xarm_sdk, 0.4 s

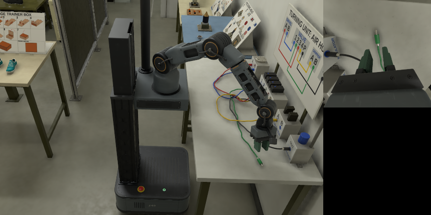R 490 -385 927, 6 -23 -97, -97 -25 0, 28. Base. Camera 38 -1249 1843, 0 77 -63, 100 2 3
arm.set_servo_cartesian([490.4, -384.6, 926.8, -180.0, -13.6, -75.5])
arm.set_gripper_position(249)
base.move(0.0, 0.0, 0.0)

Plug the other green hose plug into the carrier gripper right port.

arm.set_servo_cartesian([490.1, -385.1, 918.3, -179.8, -14.2, -76.6])
